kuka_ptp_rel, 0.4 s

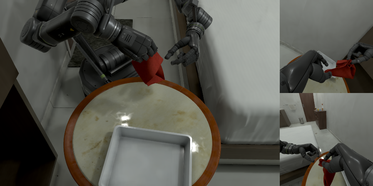R joints 38 51 0 108 82 -75 26, 530 -277 819, -4 62 -78, 99 12 4, 0, tips 17 39 124, 17 56 124, 6 45 63, -10 43 56, -22 41 51. L joints 52 1 -42 81 65 -39 37, 558 -196 754, -26 -91 -34, -95 30 -6, 10, tips 15 -28 125, 15 -64 125, 6 -44 74, -10 -41 66, -21 -39 59. Torso joints 123. Camera 931 -711 1274, -48 47 -74, 69 72 0

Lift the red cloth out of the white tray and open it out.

R: PTP_REL {A1 0.06, A2 0.01, A3 -0.02, A4 0.04, A5 -0.01, A6 -0.03, A7 0.06}
L: PTP_REL {A1 2.51, A2 -2.34, A3 -6.46, A4 -5.26, A5 0.13, A6 6.41, A7 1.75}
L: GRIP(10.6)
